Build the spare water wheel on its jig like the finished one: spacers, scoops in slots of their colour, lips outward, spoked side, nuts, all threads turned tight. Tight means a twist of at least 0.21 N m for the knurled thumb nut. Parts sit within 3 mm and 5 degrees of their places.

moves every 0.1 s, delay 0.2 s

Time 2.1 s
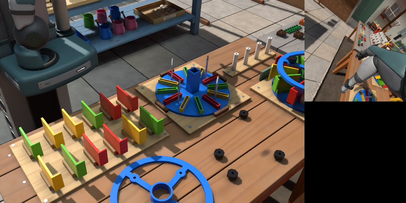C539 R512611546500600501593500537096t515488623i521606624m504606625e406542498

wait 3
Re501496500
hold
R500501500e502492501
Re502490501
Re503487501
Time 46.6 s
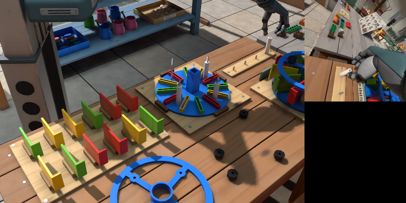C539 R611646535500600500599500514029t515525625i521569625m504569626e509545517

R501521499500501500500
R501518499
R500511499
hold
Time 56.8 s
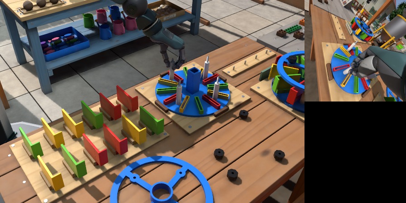C539 R513650481502600502597498477007t515536625i521559626m504555625e414545497

hold
hold
Rt500505499i500496499m500499500
Rt500501500i500499500m500499500
Rt500498500i500502500m500502500
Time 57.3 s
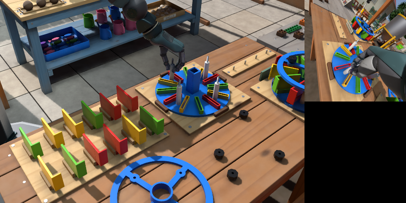C539 R513651482502600502597498477007t515536625i521559626m504555625e414545497

Rt500496500i500504500m500504500
Rt500490499i500510499m500511499
Rt500489499i500511499m500514499
Rt500492500i500506500m500510500
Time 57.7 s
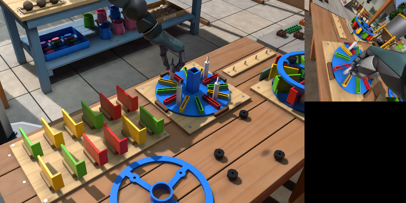C539 R513651482502600502597498477013t515533625i521562626m504558626e414545497

Rt500497500
hold
Ri500499500
R500491500m500499500
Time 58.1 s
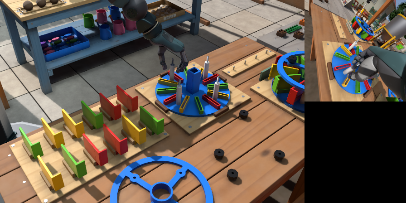C539 R513651482502600502597498477031t515524625i521570626m504570625e414545497

R500475500
R498460495500501500500
R495453486500502501500
R491459473500503502500t500489500i500511500m500512500
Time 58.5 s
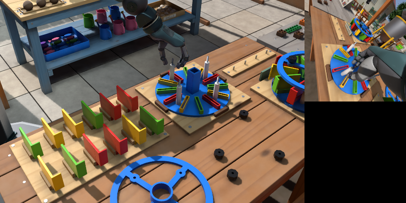C539 R513642481502600502597498477030t515524625i521570626m504569625e412538497

R487475459500505504500t500477500i500523500m500524500
R482489450500506505500t500468499i500533499m500533500
R480497447500506504500t500474499
R478499447499506504500
